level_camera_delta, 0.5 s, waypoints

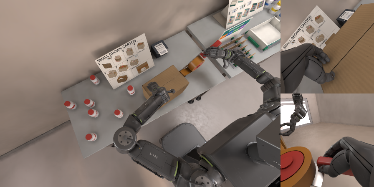R 373 785 521, -92 32 23, -38 -86 -33, 16, tips 11 20 105, 17 48 105, 2 49 104, -10 51 102, -24 52 92. L 35 841 306, 0 100 1, 40 1 -91, 29, tips 12 -22 103, 17 -62 104, 4 -65 104, -11 -67 103, -23 -69 92. Base. Camera 1061, -7 95 32, 100 8 0

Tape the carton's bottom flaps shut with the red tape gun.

R503490503498499503485t511542479i500487494m501491495r500496498l500497499 L500507499499500500512t500509501i501496501m500499501r500500500l500500500 B500500500
